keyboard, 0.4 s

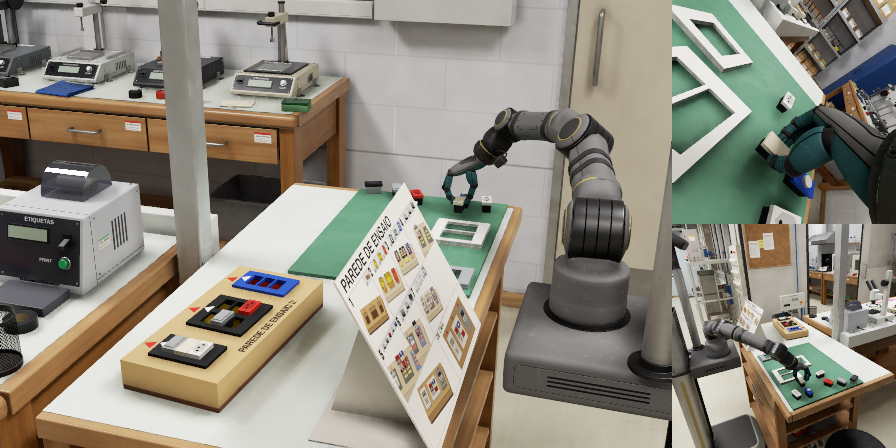R 290 743 1976, 0 100 0, -95 0 31, 19, tips 13 24 104, 17 56 105, 3 56 105. Base. Camera 793, 0 38 93, 100 0 0

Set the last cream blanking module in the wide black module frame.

> a2 r1 s2 x15
